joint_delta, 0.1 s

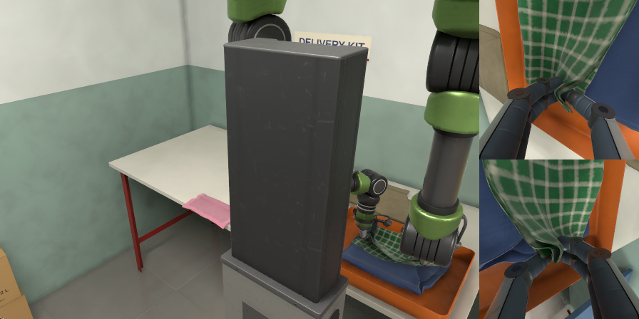R joints -9 -1 81 1 -89 9, 488 -168 880, 51 0 -86, 86 -1 51, 0, tips 0 -6 146, 12 6 148, -12 4 147. L joints -28 5 74 4 -88 27, 491 35 885, 51 0 -86, -86 0 -51, 0, tips 0 7 146, 12 -4 147, -12 -4 147. Torso joints 843. Base. Camera -626 -338 1704, 68 60 -43, 65 -76 -2

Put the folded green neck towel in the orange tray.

R503505513499493498500t500529482i500474485m500478488 L505505509497493496501t500470482i500522487m500524487 B500500500
